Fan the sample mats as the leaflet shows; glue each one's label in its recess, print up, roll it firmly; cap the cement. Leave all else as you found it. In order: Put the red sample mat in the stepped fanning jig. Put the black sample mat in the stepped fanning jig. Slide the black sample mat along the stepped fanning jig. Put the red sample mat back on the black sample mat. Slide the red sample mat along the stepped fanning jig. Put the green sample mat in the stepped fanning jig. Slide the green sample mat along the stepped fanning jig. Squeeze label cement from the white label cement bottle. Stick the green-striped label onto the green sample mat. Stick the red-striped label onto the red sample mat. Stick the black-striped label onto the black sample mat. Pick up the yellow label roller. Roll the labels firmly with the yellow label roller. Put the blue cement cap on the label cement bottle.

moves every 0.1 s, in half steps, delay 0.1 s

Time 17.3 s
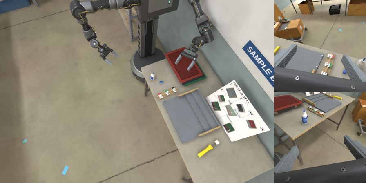C567 R443801446575546452464468413110e387707493 L578767409446546429440539570110e636769505

hold
B500500498
B500500492
B500500483
B500500474
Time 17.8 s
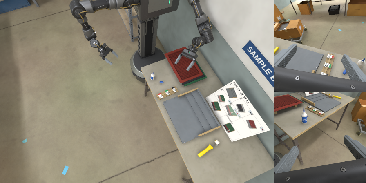C567 R442801448574546451463468413110e386707494 L576767408445546430441539571110e636769504

R497500503 B500500466
L496500501 B500500458
B500500450
L498498500 B500500443
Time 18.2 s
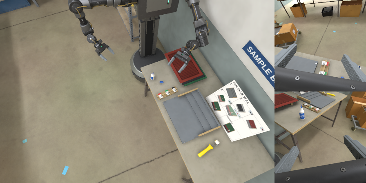C567 R429801458569546444454468417110e380707507 L558768404438546436449539577110e630769495

L498498500 B500500437
B500500432
R498500502 L498500500 B500500426
B500500422
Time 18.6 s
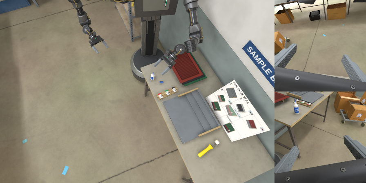C567 R410801478557546432439468427110e372707535 L527767401428546448464539585110e615768478

B500500418
B500500416
B500500415
B500500413
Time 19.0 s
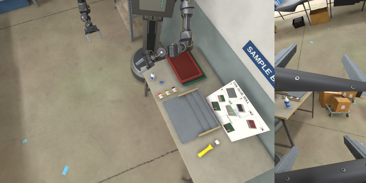C567 R390801513537546419422468446110e369707582 L483767408417546469488539591110e585768457

L500500502 B500500413
B500500414
B500500415
B500500418
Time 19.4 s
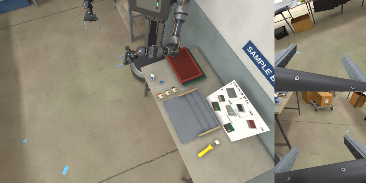C567 R382801544519546413412468464110e374707612 L449768422412546488508539592110e563769449

B500500422
B500500425
B500500430
B500500436
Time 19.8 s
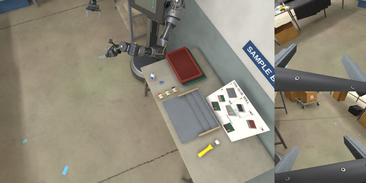C567 R380801578499546411407468484110e388707646 L418768443411546508528539588110e535769444

L502498498 B500500443
B500500450
R501498496 L503500495 B500500457
B500500465
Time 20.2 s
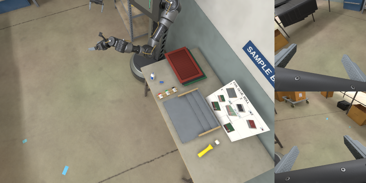C567 R384801601485546412405468500110e403707668 L400767462414546522542539582110e514768445

B500500473
R500500498 B500500482
L502500498 B500500491
R499500496 L503500497 B504500493
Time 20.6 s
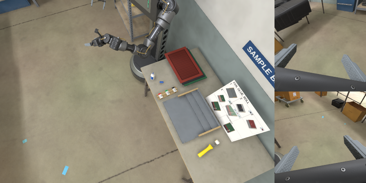C567 R386801611479546414406468506110e412707678 L393767472416546528547539579110e504768446

B514500485
B529499470
R496504501 L492504500 B543498456
B553497445
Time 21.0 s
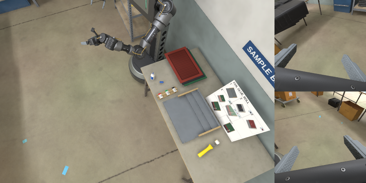C567 R383800616471545416407467514110e413707682 L379767477418545535553539575110e485769443

R492504502 L488506501 B560497439
B563496436
B562496436
B557497440
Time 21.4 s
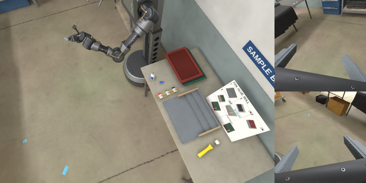C567 R372801628457546422410468531110e415707687 L342768492426546549566539564110e442768439

R502500502 B549498450
B537499462
B523499476
R506496499 L510494498 B510500491
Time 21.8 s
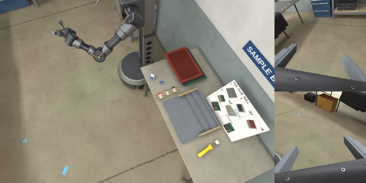C567 R366801636449546427414468540110e416707689 L321768504432546557573538556110e418768440

B504500501
R503496497 L509494496 B506500508
B511500514
B516500519
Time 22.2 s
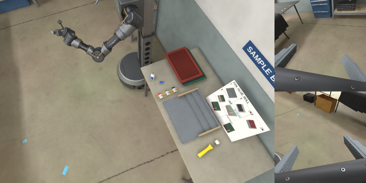C567 R364801635449545427414467540110e414707689 L321767502431545557572539557110e414768439

B521500524
L497502497 B526500530
R502498498 B530501536
L501500496 B534501541
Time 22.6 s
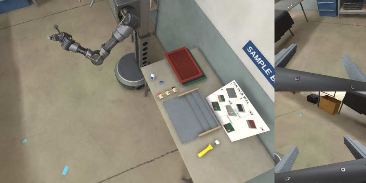C567 R348801623454545424412468534110e397707682 L314767487428546552568539562110e413768432

B539501544
B543502548
R498500498 B547502555
B550503558
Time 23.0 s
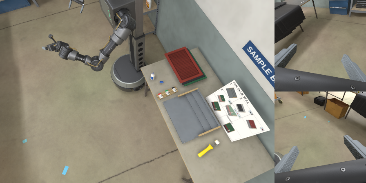C567 R320801595466545418407468520110e356707658 L307767455421546540558539572110e413768415

L501500496 B554503561
B557503564
R501500496 B561504568
B562504572
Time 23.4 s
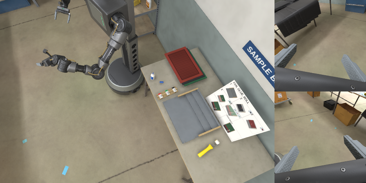C567 R295801561480546413406468505110e326707634 L305767421415546527546539580110e415768400

B566505575
L503500497 B569505577
B570505579
L503500497 B573506582
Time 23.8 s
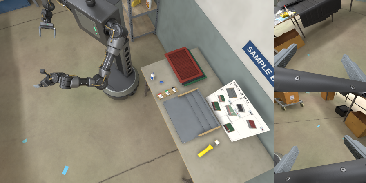C567 R271801508500546411407468484110e285707588 L311767374411546507527539588110e423768379

B574506583
B576506586
B577507587
B578507588
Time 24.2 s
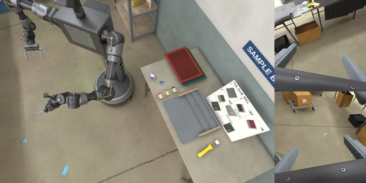C567 R258801445521546414413468462110e253707526 L329767325412546486505539592110e437768356

B579507586
B579507587
B580507590
B579507588
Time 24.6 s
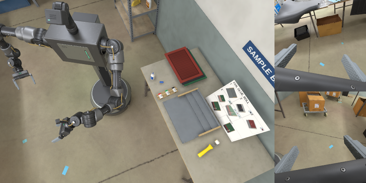C567 R263801367546545424428468438110e234707435 L366767274420546461478539590110e463768333

B578507587
B578507588
B577507585
B575506583
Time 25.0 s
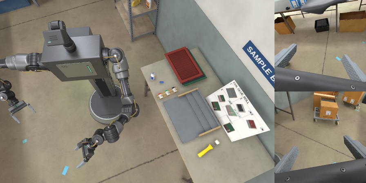C567 R285801304563546438446468422110e240707362 L409768239433546442456539581110e487768322

B575507584
B572506581
B570506578
B569506575
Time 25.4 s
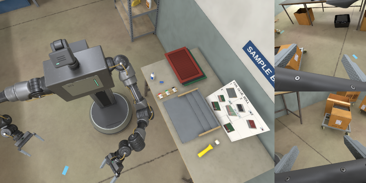C567 R316801257575546453464468412110e256707311 L451768220447546429440539570110e507768318

B566505572
B562505567
B559504565
B556504561
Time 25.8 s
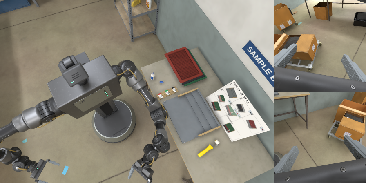C567 R357801217584546470484468407110e288707256 L497768210464546419426539555110e530768317

B553504556
R498498502 L498498502 B550503553
B546503546
R497498503 B542502542
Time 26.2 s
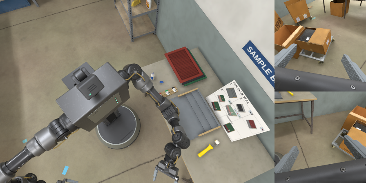C567 R396801192588546485501468405110e322707217 L534768210478546414418539541110e549768322

B537502538
B534501533
L497498503 B530501529
B525501523
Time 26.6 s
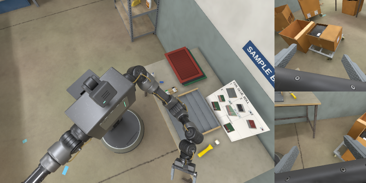C567 R425801179589546496512468406110e350707193 L561767213489546412413539531110e562768326

B521501519
L496496501 B516500514
R494498501 L496496499 B511500510
B507500507
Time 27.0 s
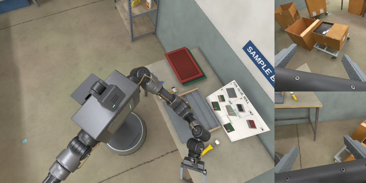C567 R440801173589546501518468407110e366707182 L573768215494546411411538526110e569768328

L496498501 B503500506
B500500507
B500500515
B500500525
